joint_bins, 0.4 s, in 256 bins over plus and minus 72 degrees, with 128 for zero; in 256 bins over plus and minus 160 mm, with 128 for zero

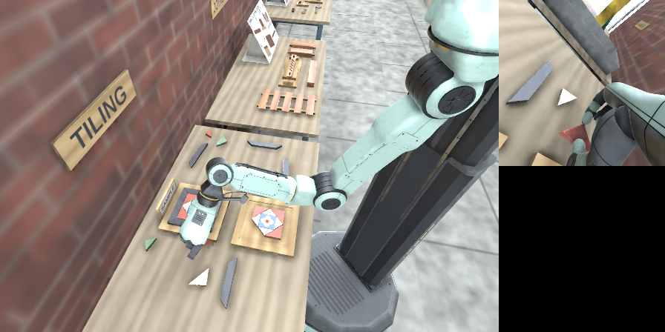R joints 29 19 93 30 -86 -69, 637 -189 58, 16 -18 -97, 76 65 0, 18, tips 22 30 130, 23 80 130, 8 54 76, -13 51 68. Torso joints 664. Base. Camera 712 267 894, -34 -59 -74, -87 50 0

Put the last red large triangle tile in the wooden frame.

127 101 165 107 133 164 6 128 128 128 128 128 128 128 128 128 128 128 128 128 128 128 128
